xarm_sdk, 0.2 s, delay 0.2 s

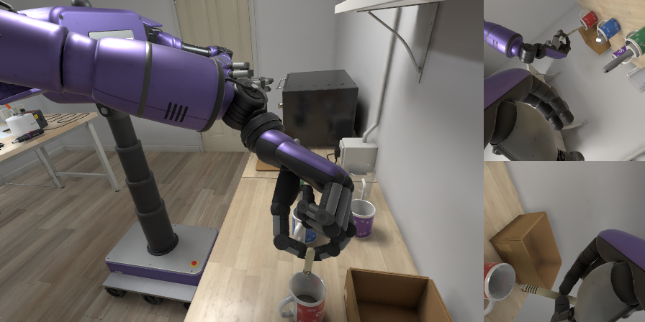R 910 -651 1098, -2 -68 -73, 100 -3 0, 0, tips 29 64 195, 31 95 198, 11 78 111, -17 74 99, -38 72 90. L 735 100 1260, 100 0 -1, 0 100 0, 60, tips 26 -39 218, 41 -125 219, 11 -125 219, -17 -70 116, -37 -68 104. Camera 891 -961 1482, -24 84 -48, 97 22 -10
right.set_servo_cartesian([910.4, -651.2, 1098.4, 179.8, 42.9, 88.0])
right.set_gripper_position(0)
right.move_thumb(28.9, 64.4, 195.3)
right.move_index(31.4, 95.4, 198.3)
right.move_middle(11.1, 77.7, 111.3)
right.move_ring(-17.3, 74.3, 99.5)
right.move_little(-38.2, 72.3, 90.3)
left.set_servo_cartesian([735.2, 100.0, 1260.3, -166.3, 89.6, -166.4])
left.set_gripper_position(302)
left.move_thumb(26.5, -38.9, 218.1)
left.move_index(41.4, -124.6, 219.2)
left.move_middle(10.9, -125.0, 219.4)
left.move_ring(-17.2, -70.4, 115.6)
left.move_little(-37.1, -68.3, 104.3)

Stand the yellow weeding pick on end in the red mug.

right.set_servo_cartesian([909.8, -649.8, 1093.8, 178.1, 44.7, 85.3])
right.move_thumb(29.2, 67.6, 193.8)
right.move_index(31.6, 92.2, 196.6)
right.move_middle(11.1, 77.8, 113.5)
right.move_ring(-17.4, 74.0, 101.5)
right.move_little(-37.3, 71.3, 92.5)
left.set_servo_cartesian([735.1, 100.2, 1260.4, -167.5, 89.6, -167.6])
left.set_gripper_position(301)
left.move_thumb(26.4, -38.3, 218.1)
left.move_middle(10.9, -125.1, 219.4)
left.move_ring(-17.4, -71.1, 115.0)
left.move_little(-36.8, -68.4, 104.0)
